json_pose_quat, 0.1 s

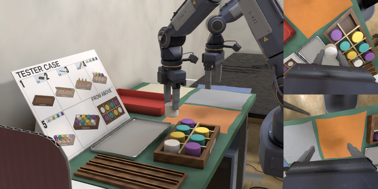R 412 -170 129, 0 0 -100, 0 100 0, 110. L 462 105 112, 0 0 -100, -80 59 0, 45. Base. Camera -7 1102 472, 48 -83 -28, -87 -50 -2
{"right": {"position": [0.412, -0.170, 0.129], "rotation": [0.001, 0.000, -1.000, 0.000], "gripper": 0.110}, "left": {"position": [0.462, 0.105, 0.112], "rotation": [0.001, 0.450, -0.893, -0.001], "gripper": 0.045}, "base": [0.000, 0.000, 0.000]}

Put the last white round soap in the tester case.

{"right": {"rotation": [0.000, 0.000, -1.000, 0.000]}, "left": {"position": [0.425, 0.091, 0.112], "rotation": [0.004, 0.450, -0.893, -0.001], "gripper": 0.039}}
